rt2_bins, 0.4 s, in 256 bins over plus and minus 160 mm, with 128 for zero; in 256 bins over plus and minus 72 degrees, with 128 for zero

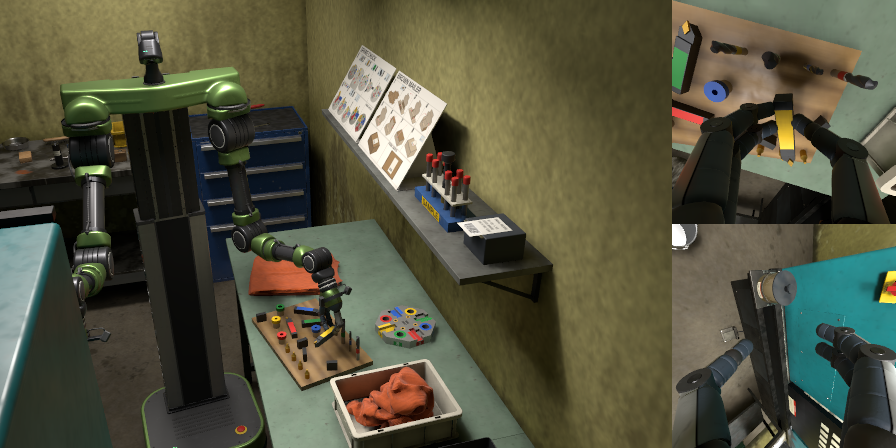R 778 -342 328, 67 -7 -74, 73 -7 67, 70, tips 0 -44 146, 12 43 147, -12 43 147. L 511 407 117, 0 1 -100, 97 24 0, 14, tips 0 17 144, 12 -17 146, -12 -13 147. Base. Camera 2133 -184 1386, -83 31 -46, 36 93 -1

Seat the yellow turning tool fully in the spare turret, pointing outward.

0 128 128 128 128 128 128 113 128 128 128 128 128 128 128 128 128 122 168 154 127 129 120 255 128 128 128 128 128 128 128 128 128 128 128 128
